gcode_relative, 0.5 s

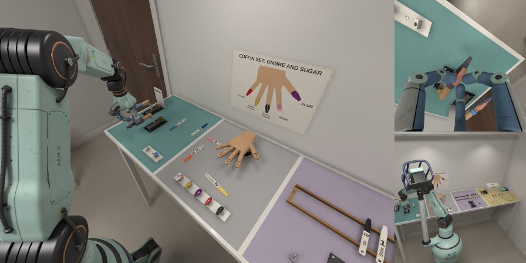R 359 389 949, 7 3 -100, -2 100 3, 13, tips 0 -17 133, 11 7 132, -12 7 132. Base. Camera 116 -322 1449, 51 55 -66, 70 -71 -6

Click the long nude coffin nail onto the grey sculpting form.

G91 G1 X1.2 Y2.9 Z-2.1 A-3.1 B2.5 C-0.1 S0.2
